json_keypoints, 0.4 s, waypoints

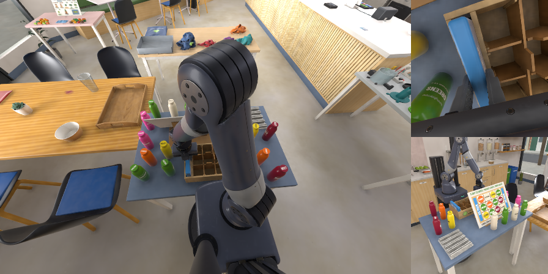R 310 207 945, 0 -1 -100, -2 -100 1, 22. Base. Head -6 57. Camera 10 147 1602, 54 -6 -84, -11 -99 0
{"arm": {"points": [309.7, 208.2, 1065.4, 310.0, 227.7, 945.2, 309.3, 186.1, 945.6]}, "base": [0.0, 0.0, 0.000], "head": [-0.108, 0.999]}

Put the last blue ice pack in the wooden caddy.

{"arm": {"points": [310.8, 207.7, 1060.0, 310.2, 235.0, 939.8, 309.3, 178.1, 940.3]}, "base": [0.1, -0.1, 0.000], "head": [-0.109, 0.998]}
